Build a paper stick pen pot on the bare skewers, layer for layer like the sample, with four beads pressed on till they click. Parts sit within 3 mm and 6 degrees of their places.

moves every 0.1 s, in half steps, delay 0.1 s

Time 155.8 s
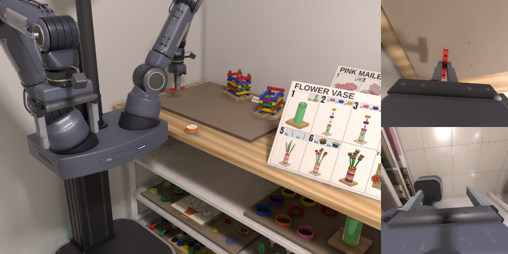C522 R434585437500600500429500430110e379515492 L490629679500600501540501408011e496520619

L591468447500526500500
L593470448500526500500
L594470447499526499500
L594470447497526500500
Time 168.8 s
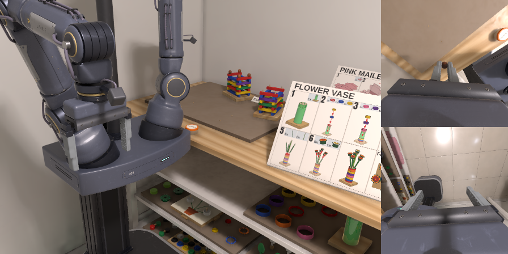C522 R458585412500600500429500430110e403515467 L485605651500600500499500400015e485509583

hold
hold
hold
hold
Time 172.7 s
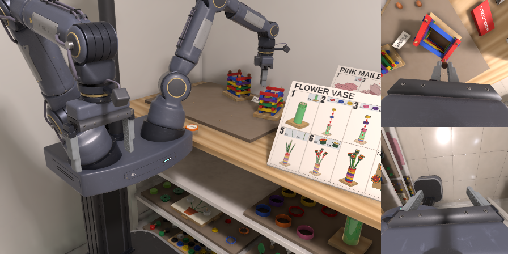C522 R458585412500600500429500430110e403515467 L580610628500600500499500400015e520518591

L497520500
L497516500
L497514500
L497516500
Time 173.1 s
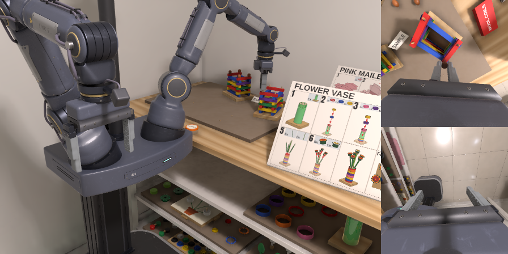C522 R458585412500600500429500430110e403515467 L580614628500600500499500400015e522519591

L497518500
L496522501
L496528501
L496528501
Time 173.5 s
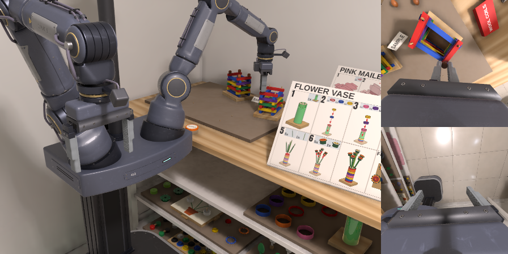C522 R458585412500600500429500430110e403515467 L580616628501600500499500400015e522519591

hold
hold
L496518501501500501500
hold
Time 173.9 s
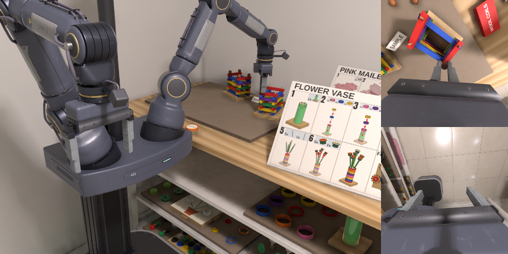C522 R458585412500600500429500430110e403515467 L580617628501600500499500400015e523520591

hold
L496512501
L496506501
L496498501
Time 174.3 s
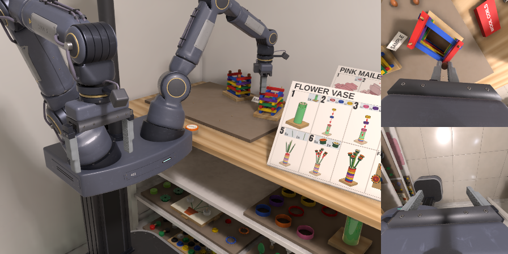C522 R458585412500600500429500430110e403515467 L580617628501600501499501400015e522520591

L496494501499500501500
L497492500
hold
hold
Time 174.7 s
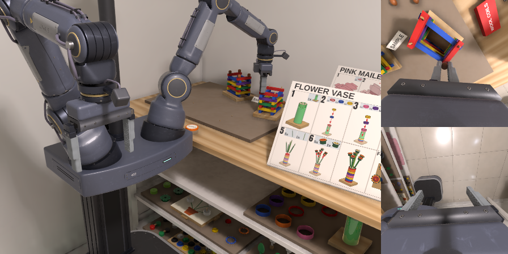C522 R458585412500600500429500430110e403515467 L580616628500600500499500400015e522519591

hold
L499500501500500500517
L499502501
L499502501
hold
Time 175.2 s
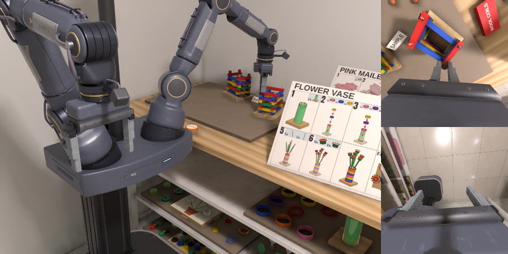C522 R458585412500600500429500430110e403515467 L580616628500600500499500400030e523520591

hold
hold
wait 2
L500468503
L507438507
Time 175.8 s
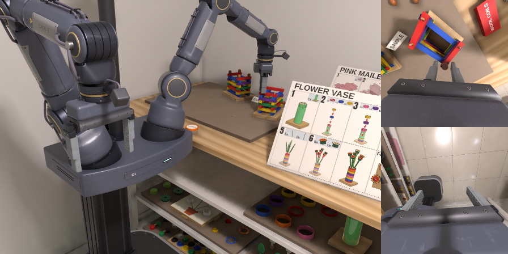C522 R458585412500600500429500430110e403515467 L580615628500600500499500400032e522519591

L536432524
L565450542
L585478556
L591500559
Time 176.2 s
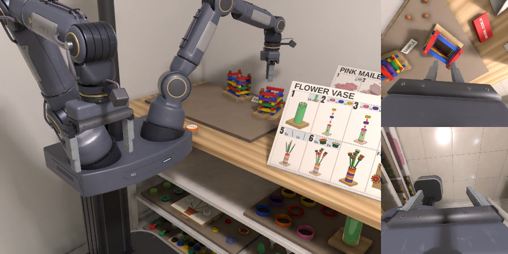C522 R458585412500600500429500430110e403515467 L589604634500600500499500400032e525521591

L587524557
L583540556
L574560550
L563576542
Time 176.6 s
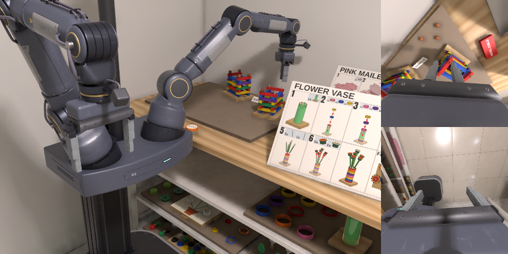C522 R458585412500600500429500430110e403515467 L609612647499600500499500400032e547544601

L546590531
L533598524
L520592514
L509578508
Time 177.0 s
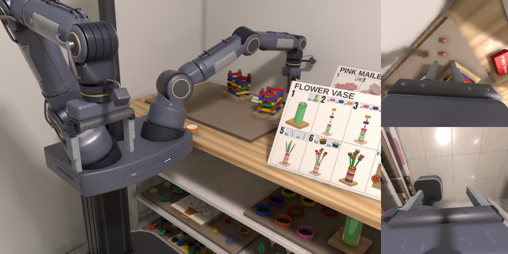C522 R458585412500600500429500430110e403515467 L617629652499600500499500400032e554558606

L501548501
hold
L497498500
hold
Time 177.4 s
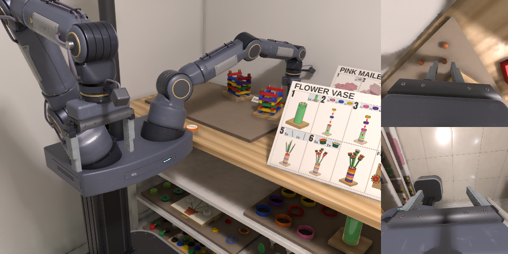C522 R458585412500600500429500430110e403515467 L618638652500600500499500400032e556564607

L497500500
L497514500
L497526500
L497530500
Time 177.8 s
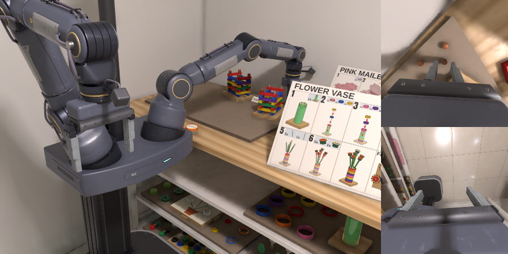C522 R458585412500600500429500430110e403515467 L618641653500600500499500400032e556565607

L497522500
L497510500
hold
L497498500
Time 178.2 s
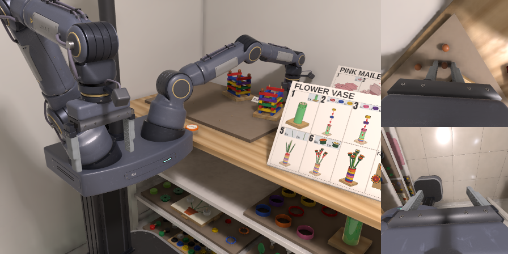C522 R458585412500600500429500430110e403515467 L618644653500600500499500400032e557566607

hold
hold
hold
L497496500
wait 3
L497496500501500499468
hold
hold
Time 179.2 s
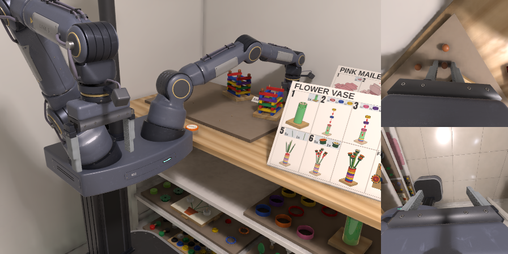C522 R458585412500600500429500430110e403515467 L618644653500600500499500400032e557566607

hold
hold
hold
hold
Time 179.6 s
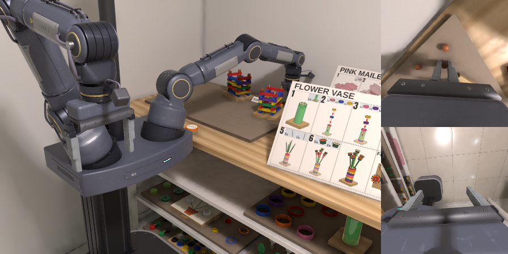C522 R458585412500600500429500430110e403515467 L618644653500600501499501400014e557565607

hold
L499482499
L497456497
L493428496499500499500
L487410493
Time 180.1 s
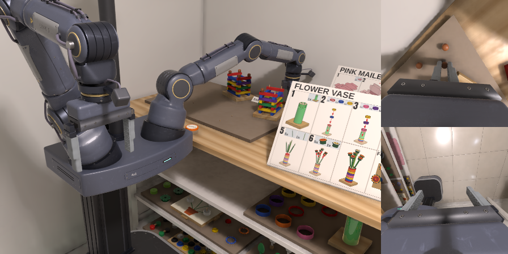C522 R458585412500600500429500430110e403515467 L618639652500600501499501400014e555561606

L480406486
L472404478
L463412472
L456418465
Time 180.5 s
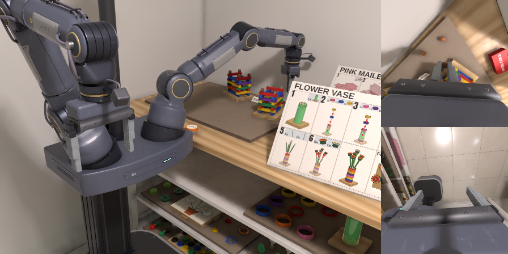C522 R458585412500600500429500430110e403515467 L614622650501600500499500400014e551551604

L452438464
L453468465
L464490473
L483500486
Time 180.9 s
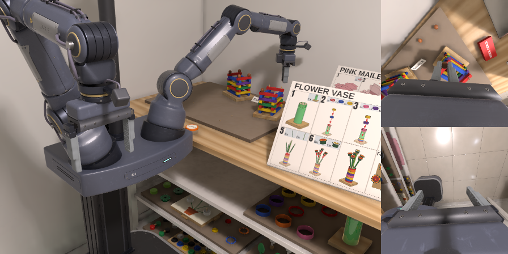C522 R458585412500600500429500430110e403515467 L604609641501600500499500400014e541534596

L494500497
hold
hold
hold
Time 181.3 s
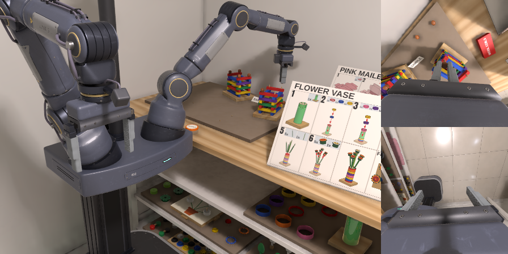C522 R458585412500600500429500430110e403515467 L603609640501600500499500400014e541534596

L497506500
L496514499501500501500
L496520499
L499520499500500500500
L497516500
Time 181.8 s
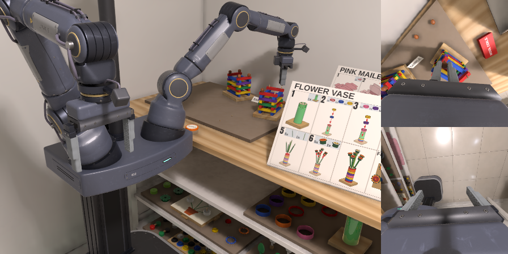C522 R458585412500600500429500430110e403515467 L603612640500600501499501400014e541534596

L497514500
L499514501
L499516501
L499524501
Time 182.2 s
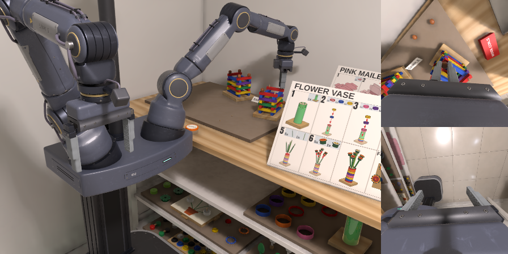C522 R458585412500600500429500430110e403515467 L603615640500600500499500400014e542535596

L497530500
L499530501
hold
hold
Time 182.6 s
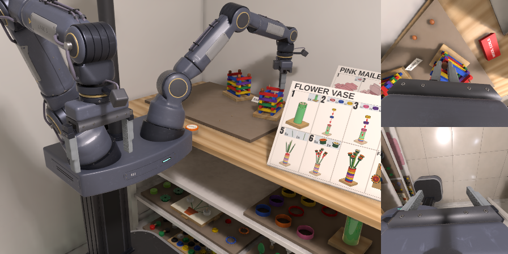C522 R458585412500600500429500430110e403515467 L603616640501600501499501400015e542535597

hold
L497514500
L497506500
L497498500
L499492501
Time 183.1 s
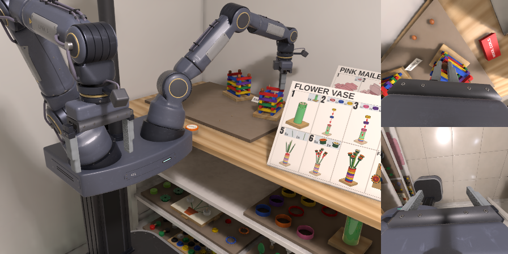C522 R458585412500600500429500430110e403515467 L603617640501600500499500400014e542535596

hold
L497492500
hold
hold
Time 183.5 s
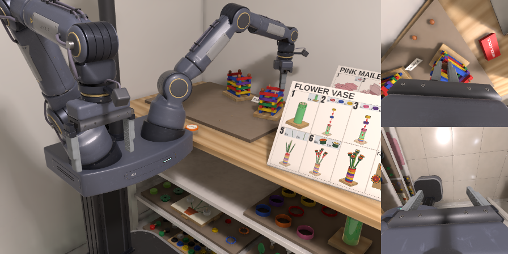C522 R458585412500600500429500430110e403515467 L603616640500600500499500400014e542535596

L497496500500500500518
L497498500
L497502500
hold
hold
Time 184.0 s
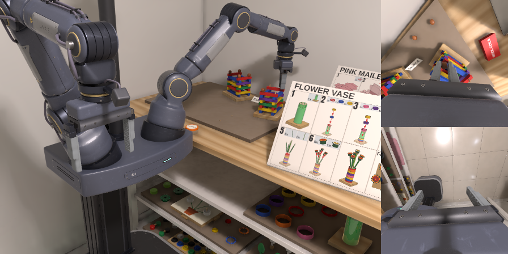C522 R458585412500600500429500430110e403515467 L603616640500600500499500400031e542535596

hold
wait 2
L497468500500500500496
L500442506499500499500
L510444532499500493500
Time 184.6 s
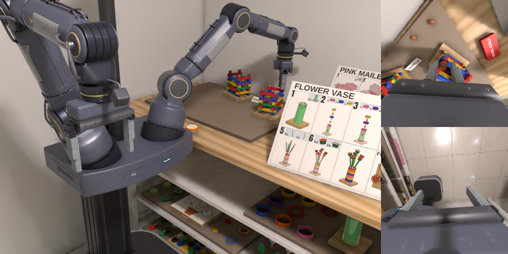C522 R458585412500600500429500430110e403515467 L604612640500600500499500400032e541534596

L519474561500498489500
L526510579500498486500
L528540580500498486500
L523564573500498486500
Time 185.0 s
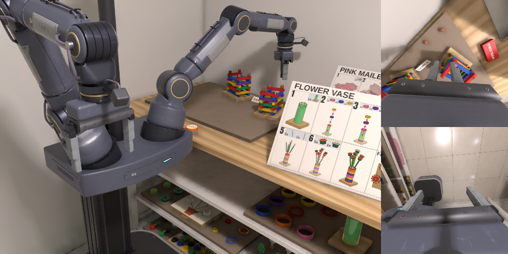C522 R458585412500600500429500430110e403515467 L608610653508600500500500400028e545543604

L522574566500498486500
L520580556501498484500
L517584548501498484500
L510578530
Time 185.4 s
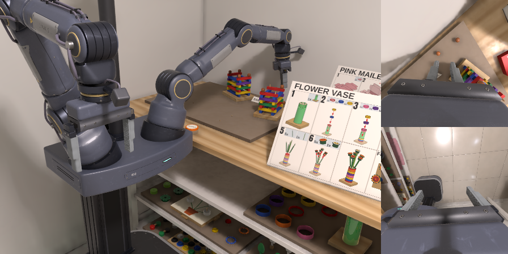C522 R458585412500600500429500430110e403515467 L613624665516599500501499400028e547552611

L504570518501498496500
L501542507
hold
hold
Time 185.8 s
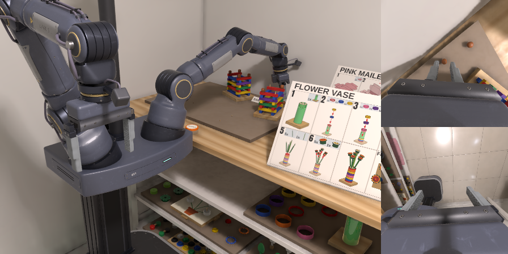C522 R458585412500600500429500430110e403515467 L615638669520598500502500400028e549560615

hold
L501514499
L504530499
L504532499
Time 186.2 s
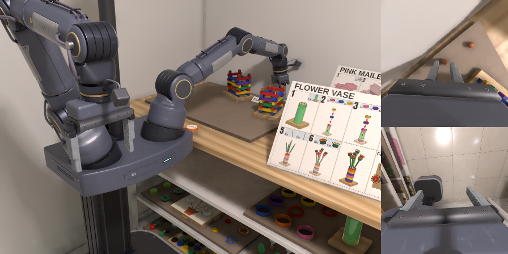C522 R458585412500600500429500430110e403515467 L615640669521598501502500400028e550562616

L503520500
hold
hold
hold
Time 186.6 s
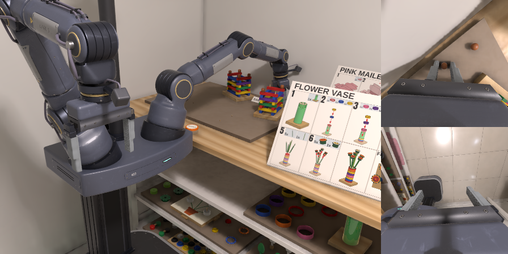C522 R458585412500600500429500430110e403515467 L616644669521598501502500400028e550564616

L497498500499500499481
hold
hold
hold
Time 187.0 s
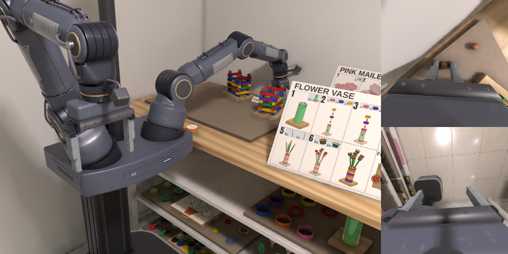C522 R458585412500600500429500430110e403515467 L616644669521598500502499400021e550564616

hold
hold
L493490496
L484476487
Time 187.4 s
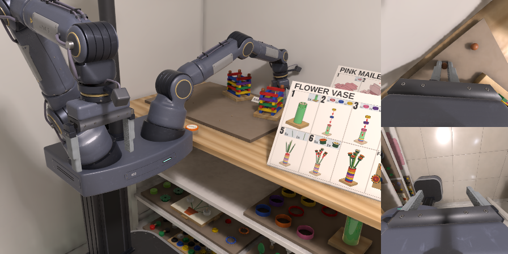C522 R458585412500600500429500430110e403515467 L615644669521598500502499400015e550563616

L476478479500500500504
L470500473
L476516479
L487512490
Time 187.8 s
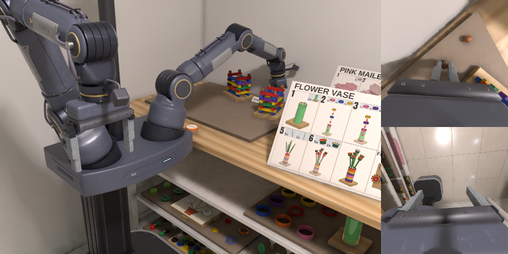C522 R458585412500600500429500430110e403515467 L611643664521598500502500400015e548555613

L494506497
hold
hold
hold
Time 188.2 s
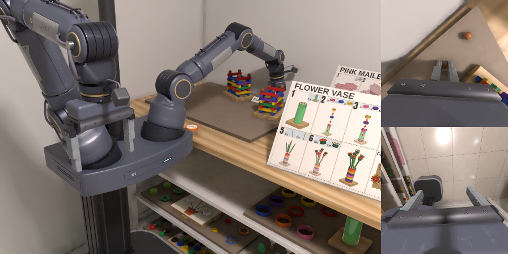C522 R458585412500600500429500430110e403515467 L610644664521598500502499400015e548555613

hold
hold
L499498501500500500517
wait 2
L497496500
hold
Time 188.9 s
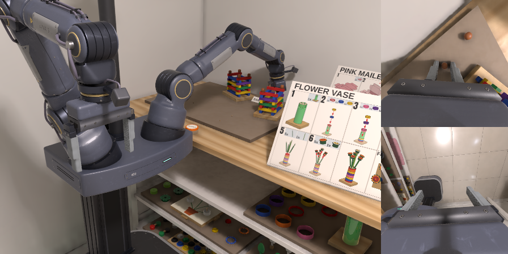C522 R458585412500600500429500430110e403515467 L610644664521598500502499400032e548555613

hold
L496486499500500503500
L496466499502500510500
L497460500502500521500
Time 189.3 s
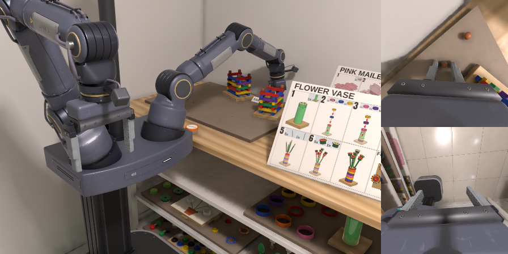C522 R458585412500600500429500430110e403515467 L610641664518598500502500400032e548555612

L497472500500500531500
L494488500499500530500
hold
hold
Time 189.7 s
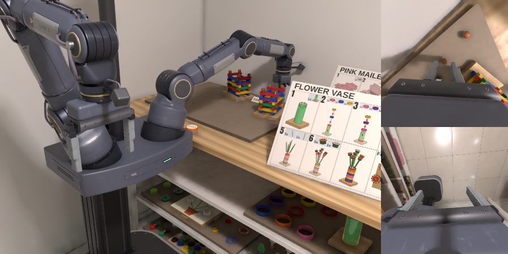C522 R458585412500600500429500430110e403515467 L610638664501600500502500400032e552562612

hold
L499498499500500500500
hold
hold
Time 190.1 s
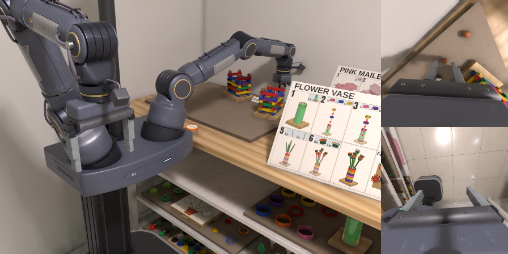C522 R458585412500600500429500430110e403515467 L610638664500600500502500400032e552564613

L499512501
L499528501
L499532499
L499524499
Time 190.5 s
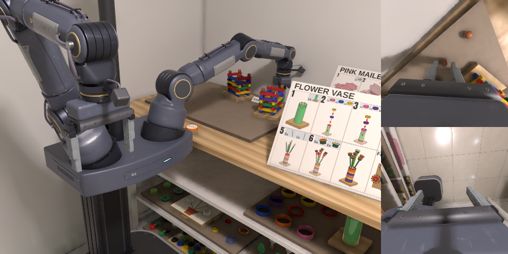C522 R458585412500600500429500430110e403515467 L610643664500600500502500400032e553566613

L497510500
hold
hold
hold
L497498500500500500468
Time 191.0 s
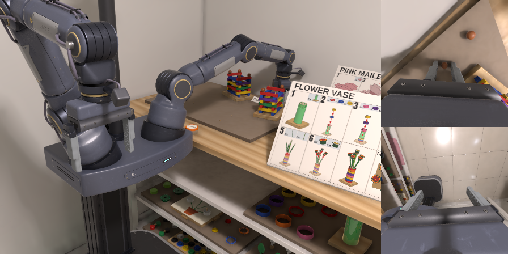C522 R458585412500600500429500430110e403515467 L610644664500600500502500400032e553567613

hold
hold
hold
hold
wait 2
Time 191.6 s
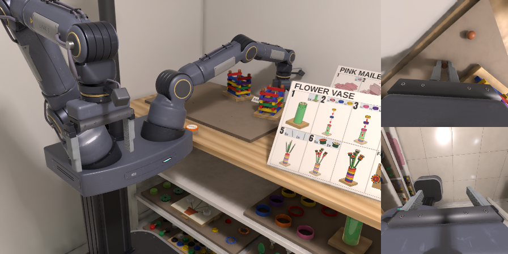C522 R458585412500600500429500430110e403515467 L610644664500600500502500400015e553567613

hold
L499492499
L496468499
L493438496
L483416486
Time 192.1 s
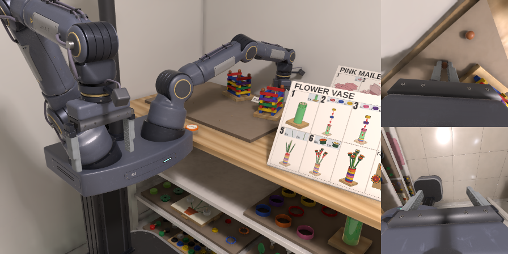C522 R458585412500600500429500430110e403515467 L610640664500600500502500400015e552563612

L473408476
L462406468
L453412462
L446418455
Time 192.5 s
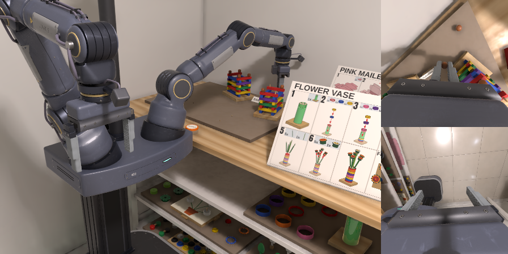C522 R458585412500600500429500430110e403515467 L605624660500600500502500400015e548550608

L444430454
L446450455
L454474461
L473492476
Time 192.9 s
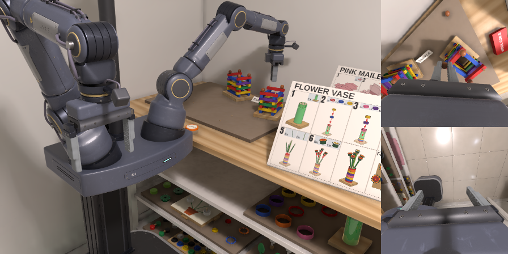C522 R458585412500600500429500430110e403515467 L593610649501600500502500400015e536531598

hold
hold
hold
hold
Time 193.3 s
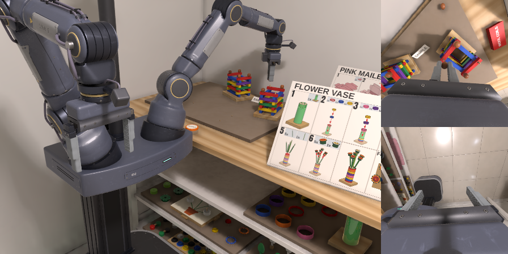C522 R458585412500600500429500430110e403515467 L591609647500600500502500400015e535530598

hold
L499500501
hold
L499498501
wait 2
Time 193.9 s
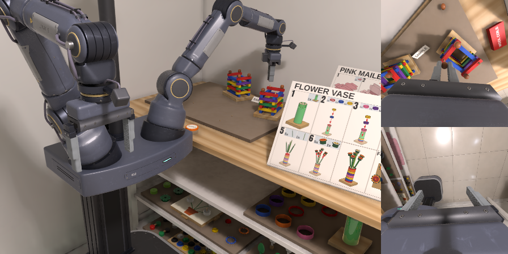C522 R458585412500600500429500430110e403515467 L592609647500600500502500400015e535530598

L499508501
L500516503
L500520503
L499518501
